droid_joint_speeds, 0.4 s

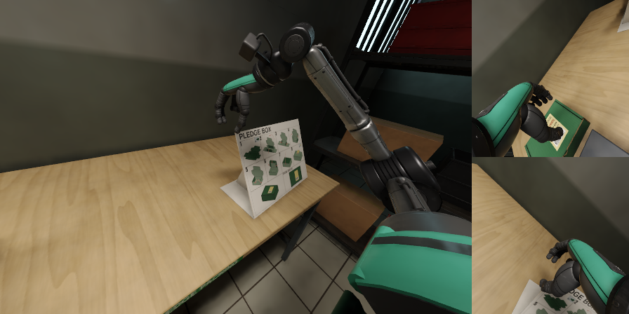R joints 94 74 -43 113 84 -89 27, 502 -300 312, 8 3 -100, 98 18 8, 44, tips 15 18 124, 23 78 125, 6 77 125, -10 40 65, -21 39 59. L joints 108 87 -72 120 99 -65 5, 489 282 246, 11 -6 -99, -86 50 -13, 62, tips 15 -8 124, 21 -85 126, 4 -86 125, -13 -86 122, -27 -86 110. Torso joints 166. Base. Head -37 20. Camera 177 -57 451, 65 -57 -51, -59 -80 14

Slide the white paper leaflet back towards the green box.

[-0.01, 0.01, 0.04, -0.66, 0.04, -0.17, -0.62, 0.52, 0.000, -0.006, 0.000, 0.002, 0.000, 0.000, 0.000, 0.002, 0.000, 0.000, 0.000, 0.000, 0.000, 0.000, 0.002, 0.00, 0.00, 0.00, 0.00, 0.00, 0.00, 0.00, 0.35, 0.000, 0.000, 0.000, 0.000, 0.000, 0.000, 0.000, 0.000, 0.000, 0.000, 0.000, 0.000, 0.000, 0.000, 0.000, 0.000, 0.000, 0.000, 0.000, 0.00, 0.00]
